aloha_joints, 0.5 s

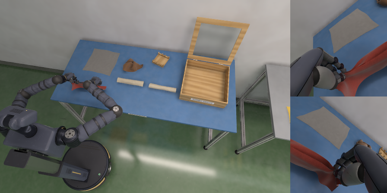R joints 78 47 -78 108 49 -75 66, 594 -172 997, 5 5 -100, 100 -4 5, 0, tips 15 44 122, 20 57 125, 3 53 124, -12 50 122, -27 52 109. L joints 70 22 -67 98 38 -87 64, 604 30 998, 5 -5 -100, -100 4 -5, 0, tips 18 -40 124, 26 -53 126, 3 -51 125, -12 -47 122, -28 -49 109. Torso joints 703. Base. Camera -156 -778 2341, 46 10 -88, 16 -99 -4
[1.226, 0.385, -1.178, 1.702, 0.660, -1.518, 1.112, 0.00, 0.018, -0.040, 0.124, 0.026, -0.053, 0.126, 0.003, -0.051, 0.125, -0.012, -0.047, 0.122, -0.028, -0.049, 0.109, 1.366, 0.812, -1.365, 1.880, 0.851, -1.303, 1.157, 0.00, 0.015, 0.044, 0.122, 0.020, 0.057, 0.125, 0.003, 0.053, 0.124, -0.012, 0.050, 0.122, -0.027, 0.052, 0.109, 0.703, 0.000, 0.000, 0.000]

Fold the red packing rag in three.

[1.280, 0.374, -1.140, 1.701, 0.679, -1.553, 1.091, 0.00, 0.019, -0.067, 0.111, 0.020, -0.036, 0.119, 0.004, -0.044, 0.121, -0.012, -0.047, 0.122, -0.028, -0.050, 0.109, 1.418, 0.809, -1.325, 1.885, 0.874, -1.343, 1.133, 0.00, 0.018, 0.065, 0.112, 0.020, 0.041, 0.118, 0.004, 0.047, 0.121, -0.012, 0.050, 0.122, -0.027, 0.052, 0.109, 0.703, 0.000, 0.000, 0.000]
